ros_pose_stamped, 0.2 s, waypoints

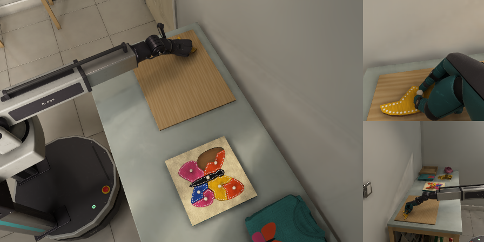R 886 62 28, 37 53 -77, 82 -57 1, 0, tips 15 39 121, 16 62 122, 7 35 82, -9 30 75, -17 31 66. Camera 423 -742 1037, 21 41 -89, 86 -52 -3
pose: {position: {x: 0.8858, y: 0.0623, z: 0.0282}, orientation: {x: -0.832, y: -0.437, z: -0.305, w: 0.156}}
gripper: {position: 0.0000}
thumb: {thumb_x: 0.0154, thumb_y: 0.0386, thumb_z: 0.1214}
index: {index_x: 0.0158, index_y: 0.0625, index_z: 0.1221}
middle: {middle_x: 0.0067, middle_y: 0.0349, middle_z: 0.0824}
ring: {ring_x: -0.0086, ring_y: 0.0300, ring_z: 0.0748}
little: {little_x: -0.0175, little_y: 0.0312, little_z: 0.0662}

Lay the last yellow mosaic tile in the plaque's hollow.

pose: {position: {x: 0.8858, y: 0.0619, z: 0.0302}, orientation: {x: -0.832, y: -0.437, z: -0.305, w: 0.156}}
gripper: {position: 0.0002}
thumb: {thumb_x: 0.0153, thumb_y: 0.0415, thumb_z: 0.1205}
index: {index_x: 0.0164, index_y: 0.0598, index_z: 0.1216}
middle: {middle_x: 0.0067, middle_y: 0.0342, middle_z: 0.0792}
ring: {ring_x: -0.0086, ring_y: 0.0293, ring_z: 0.0715}
little: {little_x: -0.0168, little_y: 0.0311, little_z: 0.0646}
